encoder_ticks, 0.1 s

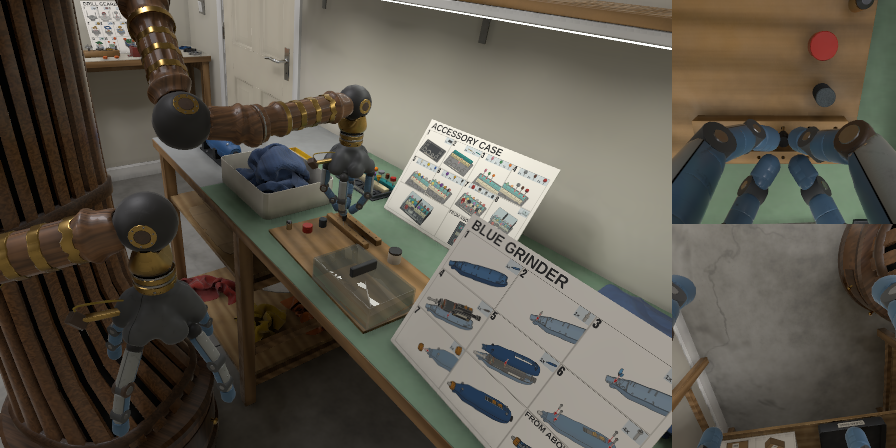R joints 86 37 -104 118 37 -104 -58, 503 -304 56, 0 0 -100, 0 100 0, 195, tips 0 -110 179, 109 0 179, 0 109 179, -109 0 179. L joints -49 55 99 107 -54 -93 -52, 591 331 84, 0 0 -100, -99 -13 0, 19, tips 0 19 179, 19 0 179, 0 -19 179, -20 0 179. Torso joints 456. Base. Camera 903 -734 663, -26 83 -50, 94 34 7
3022,2466,869,3390,2468,860,1387,195,0,-110,179,109,0,179,0,109,179,-109,0,179,1487,2674,3170,3263,1432,995,1457,19,0,19,179,19,0,179,0,-19,179,-20,0,179,456,0,0,2048

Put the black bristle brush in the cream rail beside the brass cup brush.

3022,2466,869,3390,2468,860,1387,195,0,-110,179,109,0,179,0,109,179,-109,0,179,1486,2666,3179,3251,1443,1007,1463,19,0,19,179,20,0,179,0,-19,179,-20,0,179,456,0,0,2048
